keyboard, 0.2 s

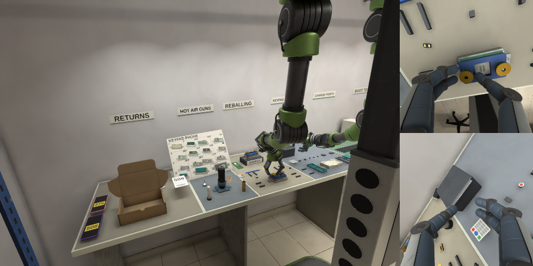R 684 518 1251, -13 65 75, 81 50 -30, 32, tips 0 -25 145, 12 24 146, -12 24 146. L 417 578 1001, -1 100 -1, 100 1 1, 30, tips 0 24 145, 12 -23 146, -12 -23 146. Base. Camera 1411, -2 28 96, 100 7 0

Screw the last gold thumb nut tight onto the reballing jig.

R> x1 L> r1 s1 q22
